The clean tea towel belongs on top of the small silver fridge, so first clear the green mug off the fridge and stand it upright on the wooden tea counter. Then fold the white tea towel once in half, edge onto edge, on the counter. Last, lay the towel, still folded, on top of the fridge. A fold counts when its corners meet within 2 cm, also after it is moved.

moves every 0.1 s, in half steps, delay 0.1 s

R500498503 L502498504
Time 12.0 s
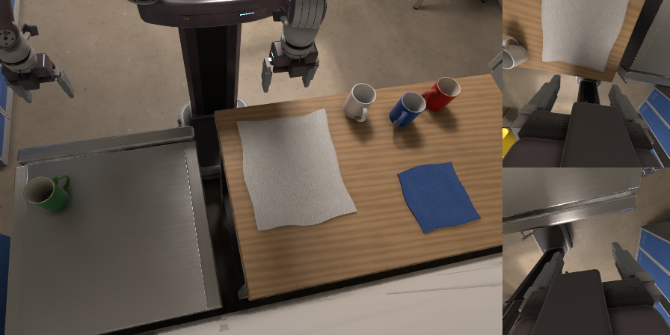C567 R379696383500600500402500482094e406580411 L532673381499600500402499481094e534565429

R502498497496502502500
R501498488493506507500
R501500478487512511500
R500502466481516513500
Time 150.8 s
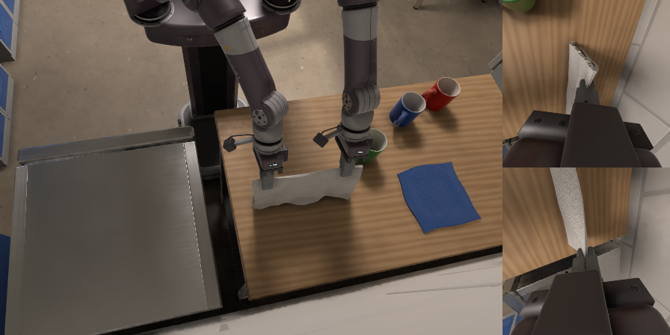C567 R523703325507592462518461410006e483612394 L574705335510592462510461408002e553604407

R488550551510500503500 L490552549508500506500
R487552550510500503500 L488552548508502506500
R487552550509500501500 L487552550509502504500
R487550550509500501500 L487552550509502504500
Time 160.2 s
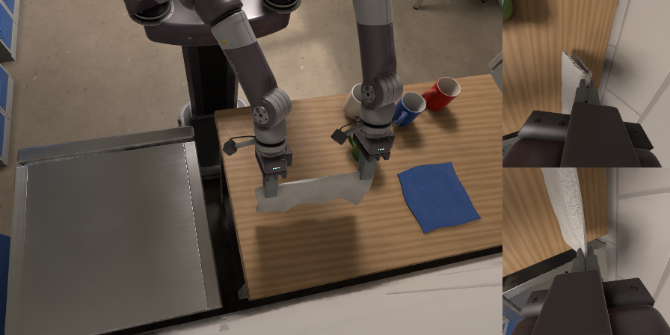C567 R523690315509588453516452414006e482610393 L581690326511587453510451413003e555601409

hold
hold
hold
hold
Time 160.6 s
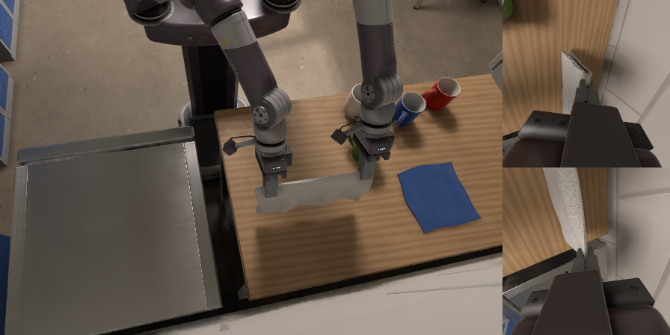C567 R523690315509588453516452414006e482610393 L581690326511587452510451413003e555601409

hold
hold
hold
hold
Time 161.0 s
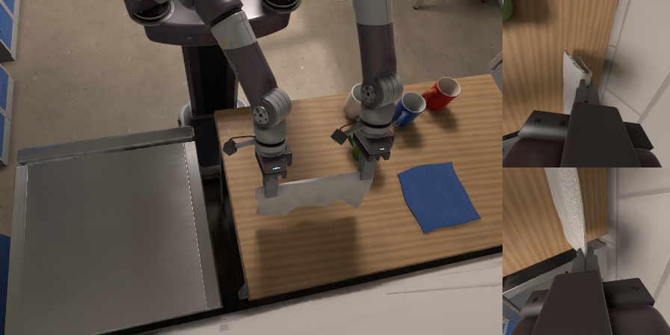C567 R523690315509588453516452414006e482610393 L581690326511587452510451413003e555601409

hold
hold
hold
hold
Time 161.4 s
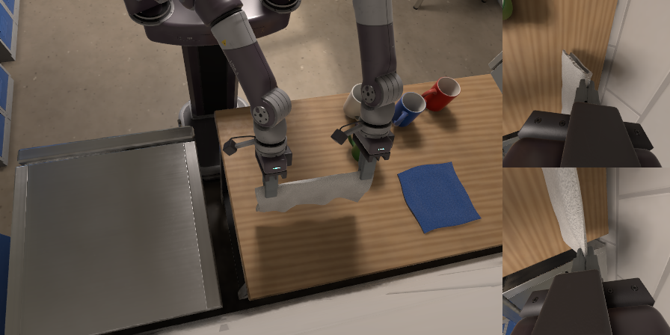C567 R523690315509588453516452414006e482610393 L581690326511587452510451413003e555601409

hold
hold
hold
hold
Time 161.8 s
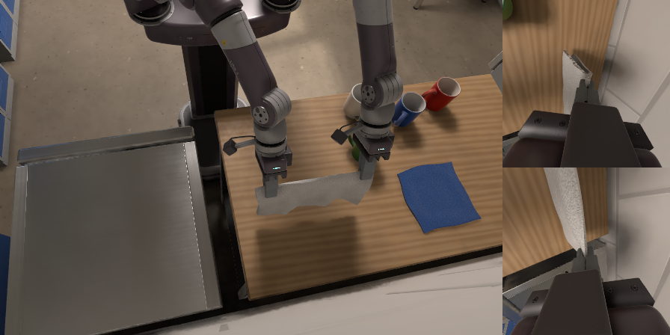C567 R523690315509588453516452414006e482610393 L581690326511587452510451413003e555601409

hold
hold
hold
hold
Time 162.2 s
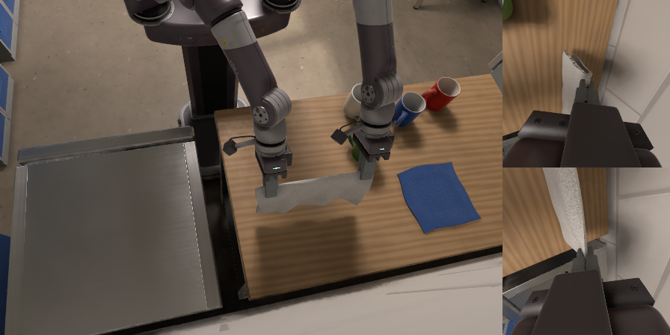C567 R523690315509588453516452414006e482610393 L581690326511587452510451413003e555601409

hold
hold
hold
hold
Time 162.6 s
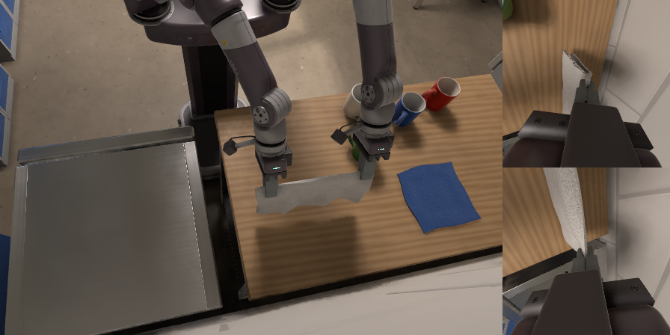C567 R523690315509588453516452414006e482610393 L581690326511587452510451413003e555601409

hold
hold
hold
hold
R496496502503502502500 L500496503505498496500
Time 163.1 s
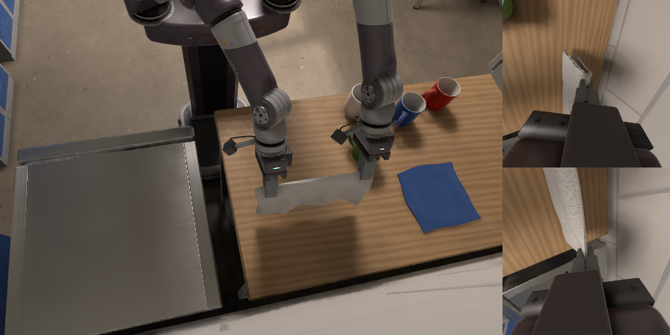C567 R523690315509588453516452414006e482610393 L581690326511587452510451413003e555601409

R494496501504502505500 L502496504509496494500
R494498501505502506500 L500498503509494491500
R496498502505502506500 L499496502506494492500
R496496502502502504500 L499496502503496495500
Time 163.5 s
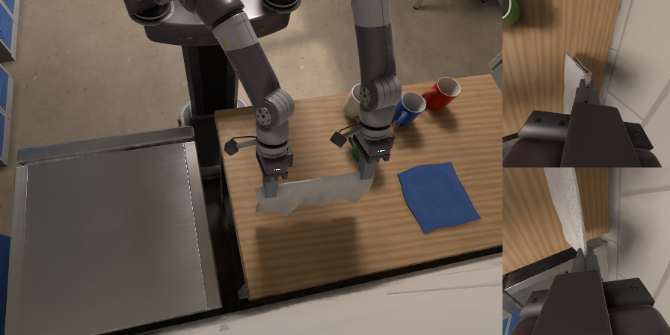C567 R523690315505590456517456412006e483612392 L581690326517589458510456411003e553602408

hold
hold
hold
hold
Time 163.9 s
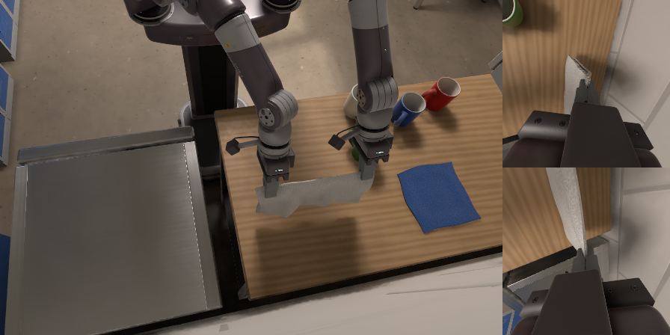C567 R523690315504590456517456412006e483613392 L581690326518589459511457410003e553602408

hold
hold
hold
hold
hold
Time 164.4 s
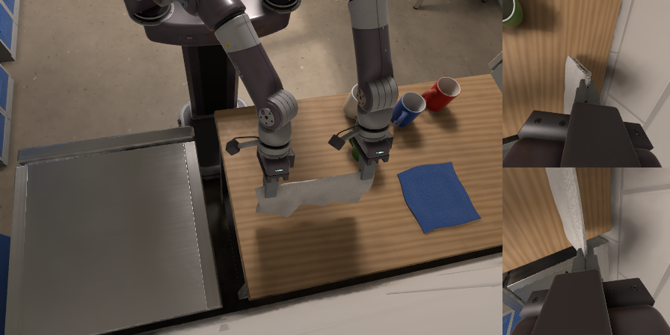C567 R523690315504590456517456412006e483613392 L581690326518589459511457410003e553602408

hold
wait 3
R500498503500500503500 L496498502504500498500
R503498502504500505500 L494500501505500496500
R503498502505502503500 L494500501505498496500
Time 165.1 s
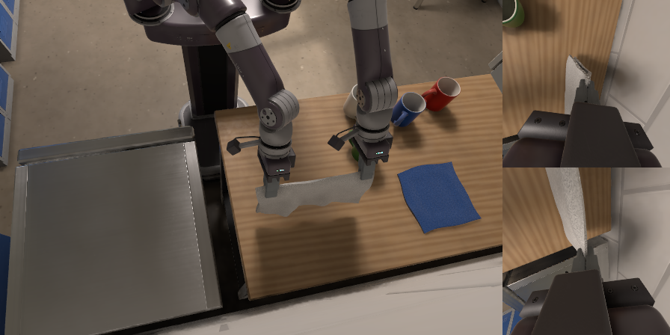C567 R523690315502590457517457411006e483613392 L581690326519590461510458410003e553602407

R500498503503502502500 L496498502504498498500
hold
L496498502501500498500
hold
